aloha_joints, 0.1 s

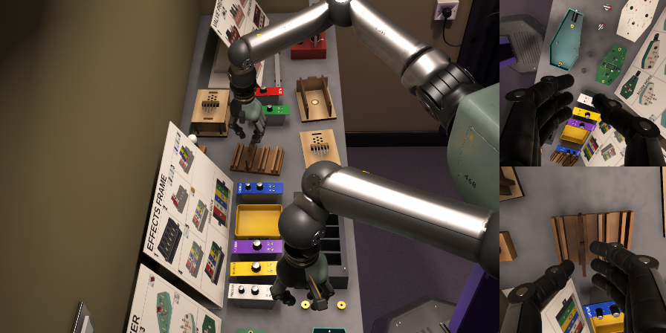R joints -29 102 8 83 -71 13 -55, 397 -651 118, -1 0 -100, -81 58 1, 19, tips 0 -19 145, 23 17 146, 0 18 147, -23 18 146. L joints 127 2 -117 77 -74 41 -28, 563 -4 329, 0 0 -100, 98 -18 0, 22, tips 0 21 145, 23 -19 147, 0 -19 147, -23 -19 147. Torso joints 766. Base. Camera 819 468 1304, -23 -63 -74, -91 41 -6
[2.211, 0.032, -2.035, 1.344, -1.300, 0.718, -0.488, 0.18, 0.000, 0.021, 0.145, 0.023, -0.019, 0.147, 0.000, -0.019, 0.147, -0.023, -0.019, 0.147, -0.498, 1.785, 0.142, 1.446, -1.240, 0.228, -0.967, 0.15, 0.000, -0.019, 0.145, 0.023, 0.017, 0.146, 0.000, 0.018, 0.147, -0.023, 0.018, 0.146, 0.766, 0.000, 0.000, 0.000]

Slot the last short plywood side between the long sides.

[2.210, 0.031, -2.037, 1.341, -1.300, 0.719, -0.490, 0.18, 0.000, 0.021, 0.144, 0.023, -0.019, 0.147, 0.000, -0.019, 0.146, -0.023, -0.019, 0.147, -0.535, 1.788, 0.149, 1.444, -1.210, 0.230, -0.959, 0.15, 0.000, -0.019, 0.145, 0.023, 0.018, 0.146, 0.000, 0.017, 0.147, -0.023, 0.018, 0.147, 0.766, 0.000, 0.000, 0.000]
